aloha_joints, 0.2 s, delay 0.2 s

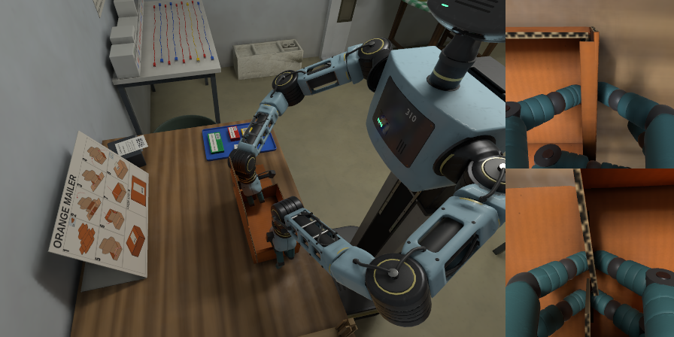R joints 60 25 -86 74 76 -82 -42, 451 -117 16, -22 0 -98, -3 100 0, 0, tips 18 -4 128, 19 9 128, -19 6 124, -19 -8 124. L joints 77 33 -109 100 72 -67 -14, 422 109 46, 2 1 -100, -6 100 1, 4, tips 19 9 128, 19 -11 123, -19 21 79, -19 44 131. Torso joints 768. Base. Camera 580 470 897, -13 -63 -76, -98 19 0
[1.347, 0.581, -1.902, 1.754, 1.258, -1.169, -0.243, 0.03, 0.019, 0.009, 0.128, 0.019, -0.011, 0.123, -0.019, 0.021, 0.079, -0.019, 0.044, 0.131, 1.048, 0.431, -1.509, 1.287, 1.318, -1.435, -0.738, 0.00, 0.018, -0.004, 0.128, 0.019, 0.009, 0.128, -0.019, 0.006, 0.124, -0.019, -0.008, 0.124, 0.768, 0.000, 0.000, 0.000]

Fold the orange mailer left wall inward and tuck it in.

[1.349, 0.641, -1.905, 1.766, 1.284, -1.158, -0.292, 0.00, 0.019, -0.008, 0.117, 0.019, 0.002, 0.115, -0.019, 0.019, 0.087, -0.019, 0.044, 0.131, 1.044, 0.371, -1.510, 1.249, 1.313, -1.439, -0.716, 0.00, 0.018, 0.013, 0.117, 0.019, -0.008, 0.120, -0.019, -0.004, 0.120, -0.019, 0.003, 0.119, 0.768, 0.000, 0.000, 0.000]
